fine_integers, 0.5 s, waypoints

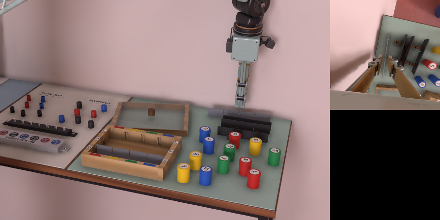R 747 709 78, 0 10 -100, -8 -99 -10, 22. Base. Camera 677 -787 740, -11 89 -43, 99 13 2
74719,70890,7757,-30410,1202,123,2197,0,0,0

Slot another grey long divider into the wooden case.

74593,71093,3856,-30208,1197,-131,2197,-2,-9,-3
